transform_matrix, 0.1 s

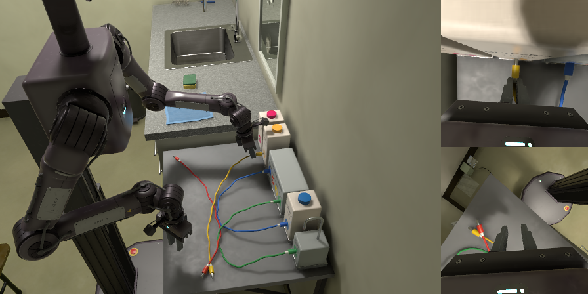R 222 -220 88, -7 -7 -99, -71 70 0, 26. L 550 182 59, 25 0 -97, -1 -100 0, 7. Base. Camera 337 -855 1057, 6 74 -67, 99 -12 -5
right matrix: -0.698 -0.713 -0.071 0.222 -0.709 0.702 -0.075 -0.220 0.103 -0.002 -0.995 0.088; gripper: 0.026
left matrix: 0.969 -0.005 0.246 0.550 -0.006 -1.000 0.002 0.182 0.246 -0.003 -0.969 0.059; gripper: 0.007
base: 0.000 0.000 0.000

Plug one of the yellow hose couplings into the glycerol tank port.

right matrix: -0.698 -0.713 -0.072 0.222 -0.709 0.702 -0.073 -0.220 0.103 0.000 -0.995 0.087
left matrix: 0.966 -0.005 0.257 0.557 -0.006 -1.000 0.000 0.183 0.257 -0.002 -0.966 0.060; gripper: 0.000
